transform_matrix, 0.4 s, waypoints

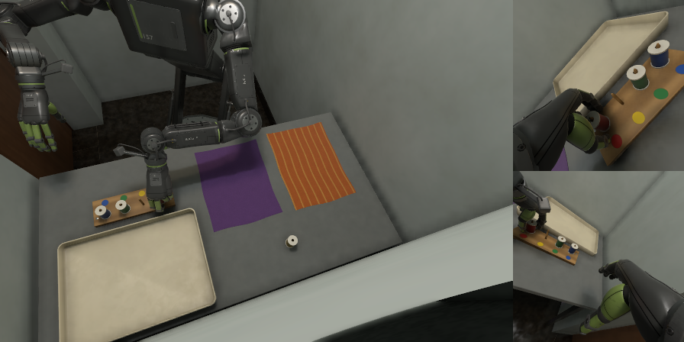R 456 -233 954, 14 5 -99, 94 31 15, 96, tips 15 -12 123, 21 106 124, 4 106 125, -13 107 122, -28 104 102. L 541 96 815, -1 1 -100, -96 -27 1, 47, tips 14 -16 124, 24 -77 125, 6 -78 125, -10 -41 60, -22 -40 55. Base. Camera 815 408 1703, -46 -1 -89, -20 98 9
right matrix: -0.311 0.940 0.139 0.456 0.950 0.307 0.049 -0.233 0.003 0.147 -0.989 0.954; gripper: 0.096; thumb: 0.015 -0.012 0.123; index: 0.021 0.106 0.124; middle: 0.004 0.106 0.125; ring: -0.013 0.107 0.122; little: -0.028 0.104 0.102
left matrix: 0.267 -0.964 -0.009 0.541 -0.964 -0.267 0.006 0.096 -0.008 0.007 -1.000 0.815; gripper: 0.047; thumb: 0.014 -0.016 0.124; index: 0.024 -0.077 0.125; middle: 0.006 -0.078 0.125; ring: -0.010 -0.041 0.060; little: -0.022 -0.040 0.055
base: 0.000 0.000 0.000

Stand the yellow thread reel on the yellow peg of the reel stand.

left matrix: 0.267 -0.964 -0.009 0.541 -0.964 -0.267 0.006 0.096 -0.008 0.007 -1.000 0.834; thumb: 0.015 -0.015 0.124; ring: -0.010 -0.041 0.064; little: -0.021 -0.039 0.059
